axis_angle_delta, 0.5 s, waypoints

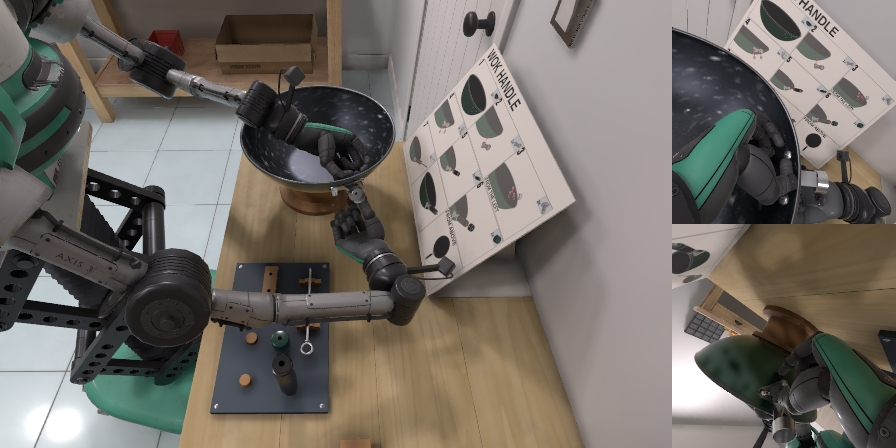R 513 -138 112, -3 85 53, -14 52 -84, 8, tips 15 30 124, 16 63 125, 6 44 75, -10 40 66, -21 39 59. L 525 -128 139, 25 -87 -43, -88 -39 27, 8, tips 17 -31 106, 18 -64 107, 7 -44 73, -10 -40 65, -21 -39 59. Base. Camera 341 -603 646, 17 60 -78, 96 -29 -1

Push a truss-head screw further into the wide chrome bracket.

right position: 0.0 0.0 0.0; rotation: -0.67 0.38 -0.64 1.0; gripper: 0.8; thumb: 0.0 0.0 0.0; index: 0.0 0.0 0.0; middle: 0.0 0.0 0.0; ring: 0.0 0.0 0.0; little: 0.0 0.0 0.0
left position: -0.9 2.4 2.5; rotation: 0.55 -0.50 -0.67 9.5; gripper: 0.9; thumb: 0.0 0.1 0.1; index: 0.0 0.0 0.1; middle: 0.0 0.0 0.1; ring: 0.0 0.0 0.1; little: 0.1 0.0 0.1
base: 0.0 0.0 0.0
